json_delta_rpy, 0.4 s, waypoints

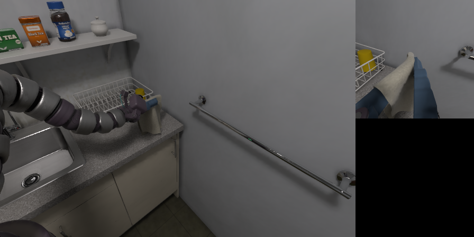R 689 342 1108, 96 24 -17, 28 -90 34, 2. Camera 280 -316 1594, 52 60 -61, 76 -65 0

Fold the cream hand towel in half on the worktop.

{"arm": {"position": {"x": -12.3, "y": -71.3, "z": 59.7}, "rotation": {"roll": 17.2, "pitch": -3.6, "yaw": -5.1}, "grip": 0.00}}
